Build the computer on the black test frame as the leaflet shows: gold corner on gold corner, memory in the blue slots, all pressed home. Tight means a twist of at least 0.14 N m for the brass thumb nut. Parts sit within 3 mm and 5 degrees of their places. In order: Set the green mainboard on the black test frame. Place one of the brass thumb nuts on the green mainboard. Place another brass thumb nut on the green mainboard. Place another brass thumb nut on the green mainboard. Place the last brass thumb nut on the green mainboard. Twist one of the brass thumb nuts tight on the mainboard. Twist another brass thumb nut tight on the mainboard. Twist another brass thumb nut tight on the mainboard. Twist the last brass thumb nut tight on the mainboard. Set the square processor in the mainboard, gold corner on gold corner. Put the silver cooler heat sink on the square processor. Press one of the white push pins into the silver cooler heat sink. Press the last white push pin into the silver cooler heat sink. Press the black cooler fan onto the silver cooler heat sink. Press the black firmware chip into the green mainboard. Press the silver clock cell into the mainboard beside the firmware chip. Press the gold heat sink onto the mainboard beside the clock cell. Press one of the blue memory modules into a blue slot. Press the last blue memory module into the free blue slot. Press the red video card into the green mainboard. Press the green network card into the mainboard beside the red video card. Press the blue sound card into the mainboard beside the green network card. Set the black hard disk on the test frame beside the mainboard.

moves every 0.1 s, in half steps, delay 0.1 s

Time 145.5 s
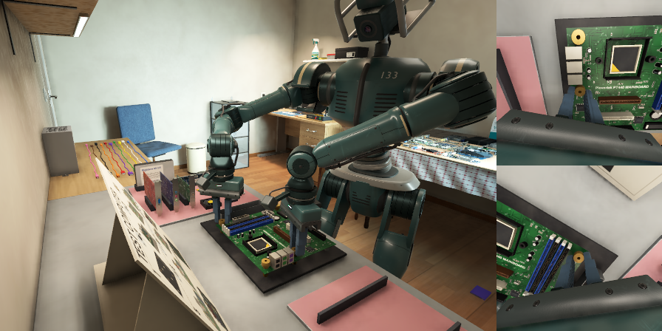C518 R482597430500600500404500527018e485537505 L529596394500600500471500596019e595508378

R504498498500566500500 L500500500500516500500
hold
hold
R502500499500502500500
hold
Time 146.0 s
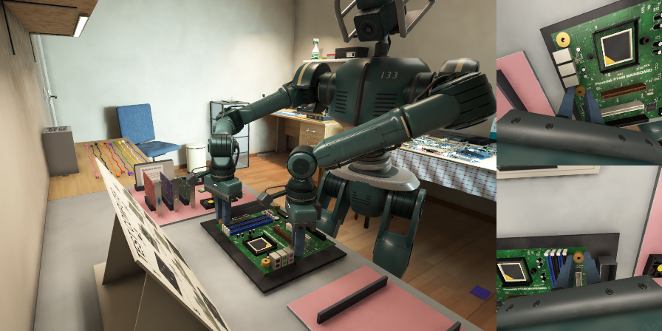C518 R482597430500600500434500575018e486539504 L529596393500600500496500600019e595509378

hold
L499500503500458500510e495492504
L500500504500416500504
L499498503500398500500
L499500503500398500500
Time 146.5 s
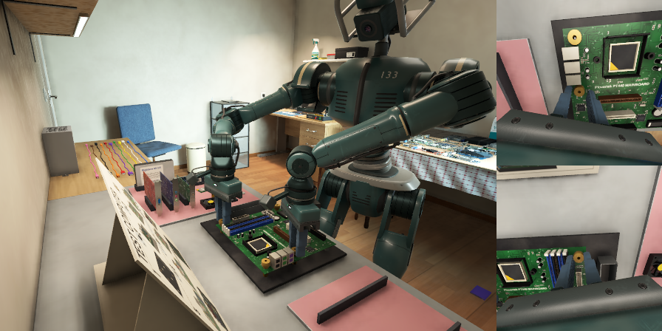C518 R482597430500600500435500576018e486539504 L529596394500600500467500594025e594508379

L496500502500398500500
L496500502500396500500e492486508
L496500502500396500500
L496500502497412499490
L500500500499488498500
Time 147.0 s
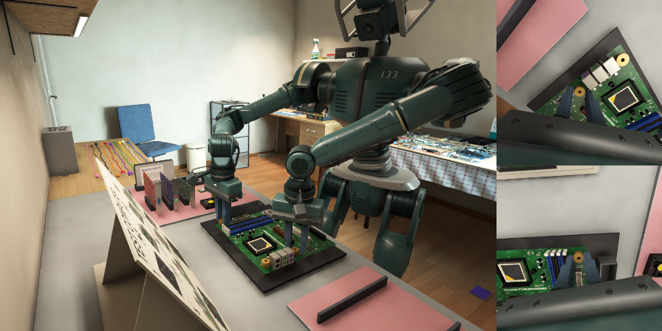C518 R482597430500600500435500576018e486539504 L528596394499600501404499528023e592505380

L504500498500572500500
L504500498501614502500
L503500497501622502500
L503500497502622499500
L503500497502620499500
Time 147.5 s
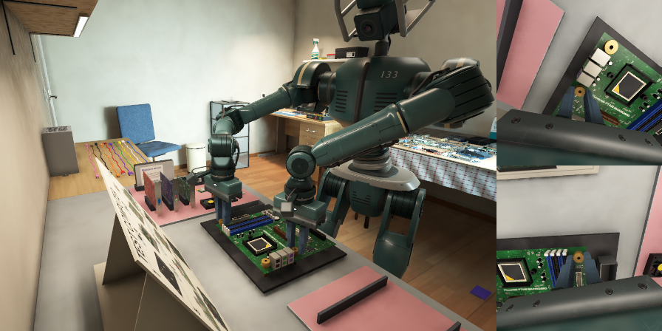C518 R482597430500600500435500576018e486539504 L529596394500600500423500564019e594507379

L500500496503622501500
L500500496501608502510e503506497
L500500500500524500503
L502500504500434500500
L500500504500388500500
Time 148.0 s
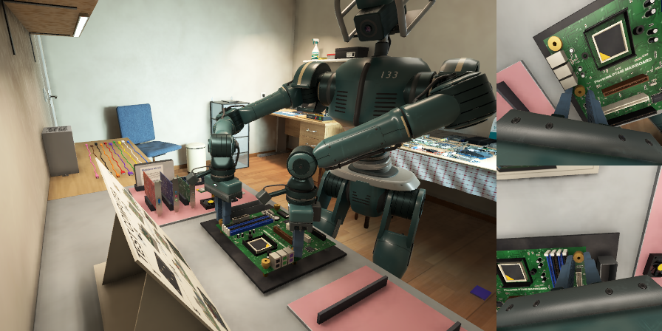C518 R482597430500600500435500576018e486539504 L529596393500600500506500600028e595509378

L499500503500380500500e492484508
L497498503500380500500
L497500503499378498500
L497500503499378498500
L496500502498394501488
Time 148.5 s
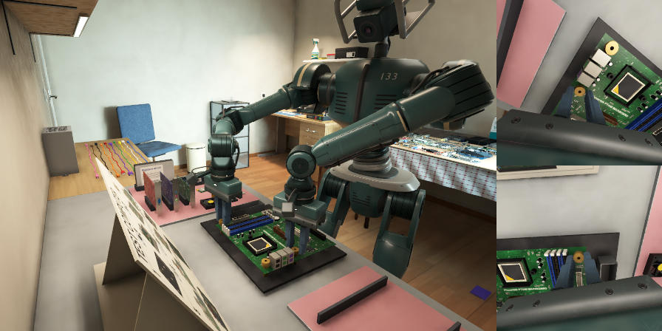C518 R482597430500600500435500576018e485540504 L528596394500600500422499562023e593506380

L499500498498478501500
L504500498500568500500
L504500498502612499500
L504500498502622499500
L503500497500622500500
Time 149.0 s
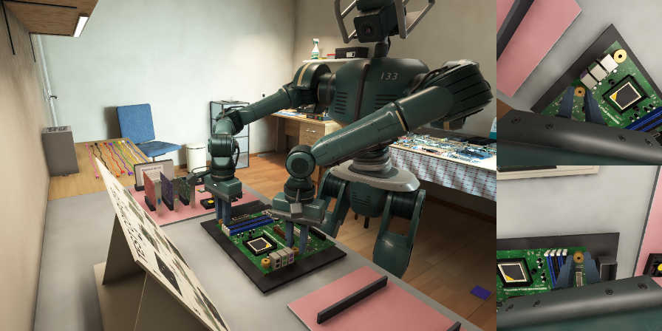C518 R482597430500600500435500576018e486540504 L528596394500600500416500555019e593506380

L503500497501624502500
L500500496503624501500e505504496
L500500496502608499510
L500500500500532500503
L501500502498446501500
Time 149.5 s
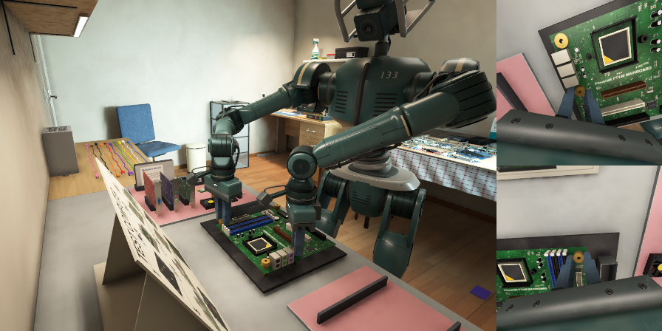C518 R482597430499600500435500576018e486539504 L529596393500600500508500600023e595508378

L501500502498402501500
L500500504500394500500
L498500505500392500500
L497500503500392500500
L496500502500392500500
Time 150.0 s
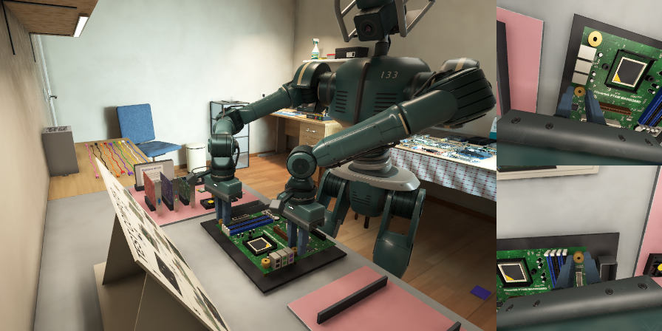C518 R482597430499600500435499576018e486539504 L529596394500600500438500578023e594507379

L498500501500408500488
L500500500500482500500e495492504
L502500499500562500500
L504500498500604500500
R502500499500502500500 L503500497500612500500
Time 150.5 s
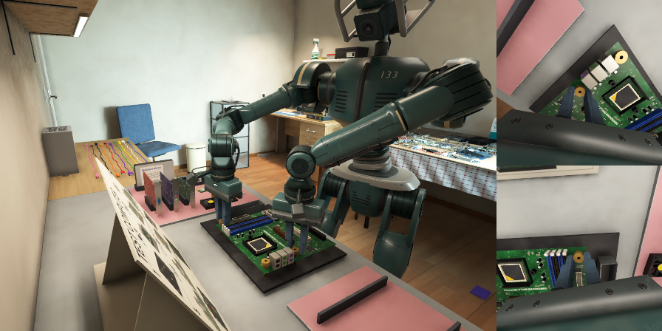C518 R482597430499600500435499576018e486539504 L528596394500600500409500543020e593506380

R504500498500516500500 L503500497500614500500
R503498497499530498500 L501500497500608500500
R503498497499532498500 L501500497502578499500
R503500497500526500500 L499500498502544499500
R504500498500516500500 L500500500500520500500
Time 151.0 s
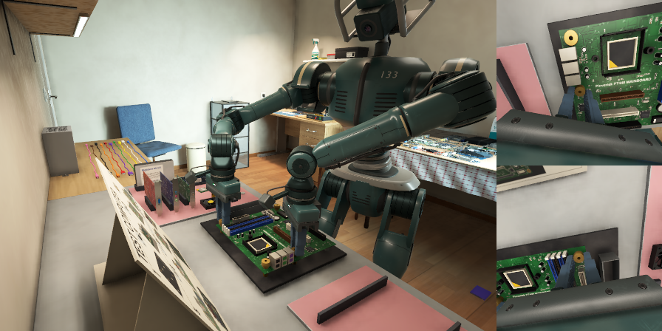C518 R482597429500600500447499585018e486539504 L529596393500600500487500599019e595508378

hold
hold
R504500498499502498510 L501500502501502502510
R504500498499502498505 L501500502501502502505
L500500500500500500500
